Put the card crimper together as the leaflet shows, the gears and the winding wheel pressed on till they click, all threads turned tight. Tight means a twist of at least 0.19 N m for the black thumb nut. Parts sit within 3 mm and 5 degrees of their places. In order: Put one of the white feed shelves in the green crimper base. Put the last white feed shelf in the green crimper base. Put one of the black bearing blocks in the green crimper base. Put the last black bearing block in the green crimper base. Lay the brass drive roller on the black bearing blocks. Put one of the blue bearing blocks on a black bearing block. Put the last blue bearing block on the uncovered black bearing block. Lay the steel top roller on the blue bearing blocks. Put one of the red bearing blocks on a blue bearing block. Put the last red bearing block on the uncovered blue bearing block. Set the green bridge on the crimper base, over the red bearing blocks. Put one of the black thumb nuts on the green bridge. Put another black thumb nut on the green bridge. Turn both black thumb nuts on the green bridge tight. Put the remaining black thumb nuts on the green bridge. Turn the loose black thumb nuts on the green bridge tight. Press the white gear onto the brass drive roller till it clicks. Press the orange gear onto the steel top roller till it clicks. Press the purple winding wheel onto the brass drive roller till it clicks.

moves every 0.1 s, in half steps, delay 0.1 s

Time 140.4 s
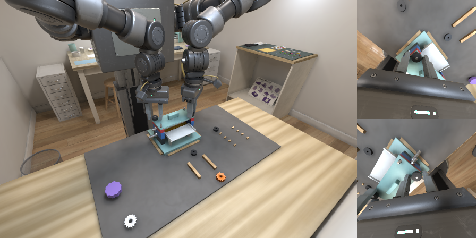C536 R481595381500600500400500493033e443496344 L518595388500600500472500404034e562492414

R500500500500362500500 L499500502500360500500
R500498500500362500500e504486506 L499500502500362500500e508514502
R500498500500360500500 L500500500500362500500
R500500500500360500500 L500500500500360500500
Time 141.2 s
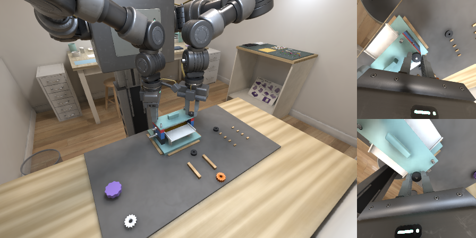C536 R481595381500600500494500400024e444492346 L518595388500600500592500460024e565498414

R499500502500638500500 L500500500500638500500
R499500502501640498500e496510494 L500500500500640500500e488476501
R501500503500642500500 L500500500500640500500
R501498503500640500500 L500498500500640500500
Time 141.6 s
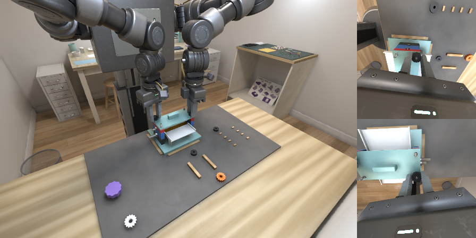C536 R481595380500600500414500449024e443494345 L518595388500600500518500402023e563494414

R501498503500642500500 L500498500500640500500
R501498503500640500500e498510495 L500498500500638500500e487482498
R501498503500642500500 L500498500498640499500
R501498503501642498500 L500498500498640499500
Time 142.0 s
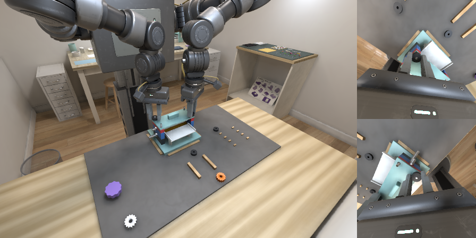C536 R481595380500600500407500536024e443497343 L518595388500600500434500425023e562491414

R501498503501640498500e497510496 L500498500498640499500e487480500
R503498504501640498500 L500498500500638500500
R504498502500632500500 L500498500500632500500
R504498502500590500500 L500498500498588499500
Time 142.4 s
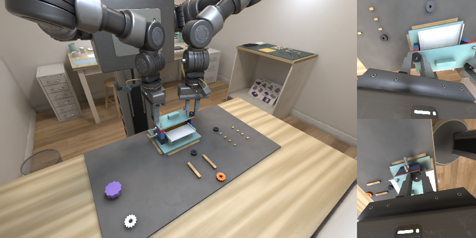C536 R481595381500600500460500591024e442498343 L518595388500600500400500494023e560489414

L500498500498542499500
hold
R504498502501502498500
hold
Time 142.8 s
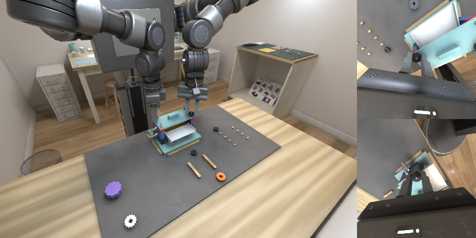C536 R481595381499600500487500599024e442500342 L518595388500600500402500522023e560488414

hold
R504498502499450497510e501490503 L500498500500450500510
R504498502501400498509 L500498500500400500500
R504498502501364498500 L500498500500366500500e509514500
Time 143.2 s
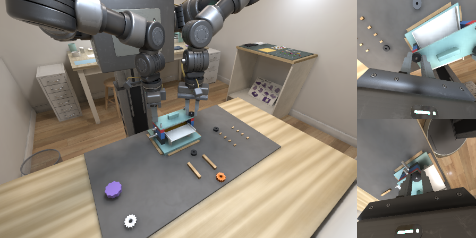C536 R481595381500600500471500596025e442500342 L518595388500600500400500505027e560488414

R500500500500360500500 L502500501500362500500
R500500500498360499500e504484506 L500500500500360500500e506512501
R498500499500362500500 L500500500500360500500
R500498500500362500500 L500500500500362500500
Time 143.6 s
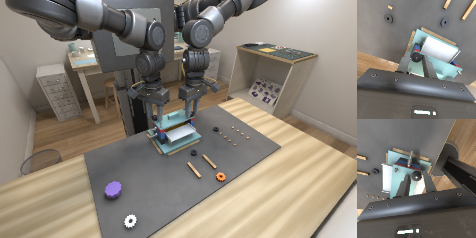C536 R482595381500600500407500537033e443497343 L518595388500600500433500425033e562491414

R500498500500362500500e502486505 L500500500500362500500e509516500
R500500500500360500500 L500500500500360500500
R500500500500362500500 L499500502500362500500
R499500502500360500500e504486506 L499500502500360500500e507514499
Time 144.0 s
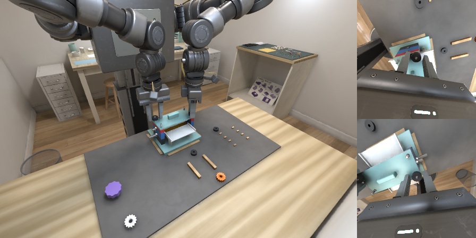C536 R481595381500600500419500441033e443494345 L518595388500600499527499404033e564495414

R500500500500360500500 L500500500500360500500
R500500500500362500500 L500500500500362500500
R500500500501376498467 L500500500499378502467e506514501
R500500500501460498500 L500500500500460500500
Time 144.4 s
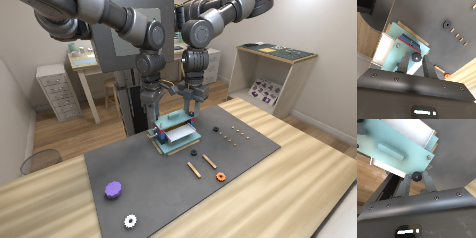C536 R482595381500600500484500401033e444493345 L518595388500600500587500451033e565497414

R498500499500554500500e498500499 L500500500500554500500
R499500502500620500500 L500500500500620500500
R499500502500638500500 L500500500500638500500e491482500
R499500502500640500500 L500500500500638500500
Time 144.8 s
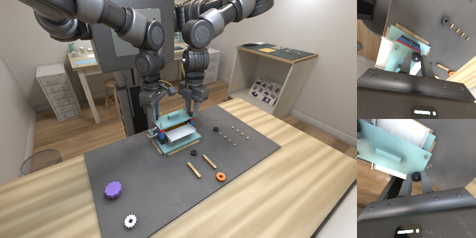C536 R482595381500600500454500411023e444493345 L518595388500600500567500426024e565497415

R499500502502640501500 L500500500500638500500
R501500503502640501500e498510495 L500500500501640498500e489482499
R501500503500640500500 L500500500501640498500
R501500503500638500500 L500500500500638500500
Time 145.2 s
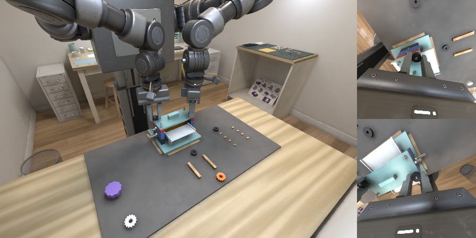C536 R481595380500600500400500493023e443495344 L518595388500600500473500404024e563493414

R501500503500638500500e498512495 L500500500500638500500e487482498
R501498503501640498500 L500500500500640500500
R501498503501640498500 L500500500498642499500
R503498504501640498500e497510496 L500498500498640499500e487482498
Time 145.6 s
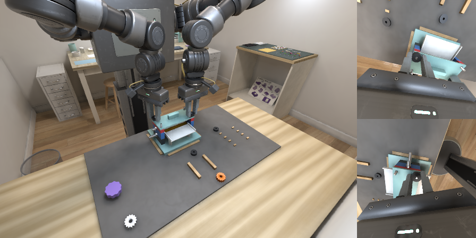C536 R481595380500600500424500565023e443497343 L518595388500600500413500451024e561490414

R504498502501626498510 L500498500500624500510
R504498502501550498500 L500498500500546500509
R504498502501462498500 L500498500500458500500
R502500501500400500500e503490504 L500500500498398499500e506510501
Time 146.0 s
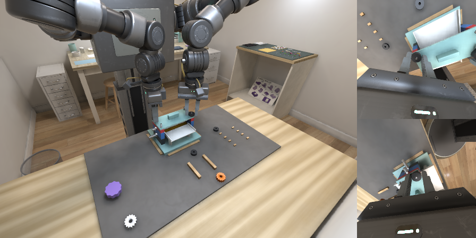C536 R481595381500600500470500595033e442499343 L518595388500600500400500505033e560488414

R500500500500380500500 L500502500500380500500
R500500500500378500500 L500500500500380500500
R498500499500380500500 L500498500500380500500e511514501
R498500499500380500500 L500500500500378500500
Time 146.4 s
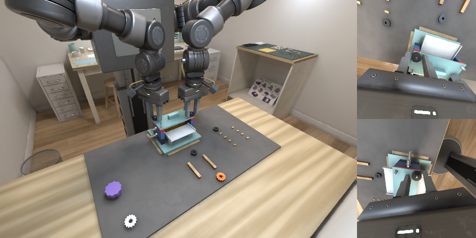C536 R482595381500600500413500549033e443497343 L518595388500600500424500435033e561491414

R500500500500378500500e504484506 L500500500500378500500e506510501
R500500500500378500500 L500500500500378500500
R500500500500378500500 L499500502500378500500
R499498502500378500500 L499500502500378500500e509516500
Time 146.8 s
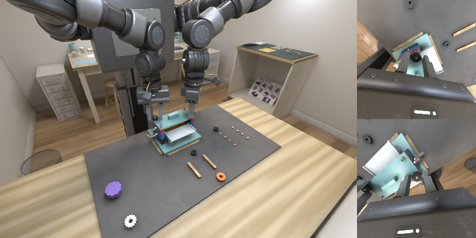C536 R481595381500600500404500473033e443495344 L518595388500600500492500400033e563493414

R500498500500392500467 L500500500500392500467
R500500500500462500500 L500500500500464500500
R500500500500542500500e500502500 L500500500500542500500e496492500
R501500503501598498500 L500500500500596500500
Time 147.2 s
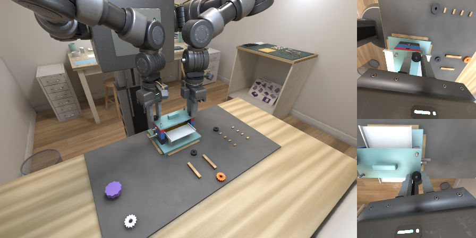C536 R481595381500600500428500431025e443494345 L518595388500600500539500408024e564495414

R502500501500614500500 L500500500500612500500
R502500501500616500500 L500500500500616500500e489484499
R502500501500616500500 L500500500500618500500
R502500501500618500500e499506497 L500500500500618500500
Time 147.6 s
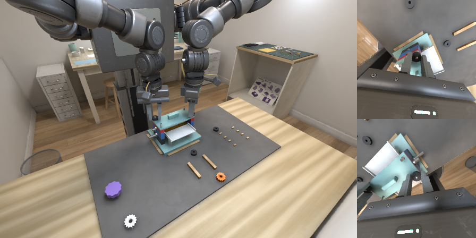C536 R481595381500600500400500493025e443496344 L518595388500600500472500404023e563493414

R502500501500618500500 L500500500500618500500
R500500500500616500500 L500500500498618499500
R502500501500608500500 L500500500498610499500
R501500498500574500500 L500500500500576500500
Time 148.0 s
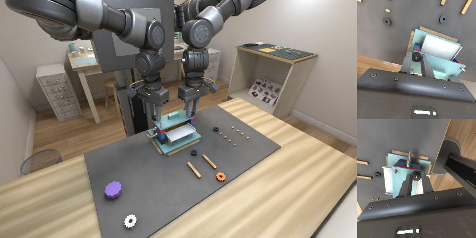C536 R481595381500600500427500568025e443498343 L518595388500600500411500455024e561490414

R500502500500538500500
hold
hold
hold
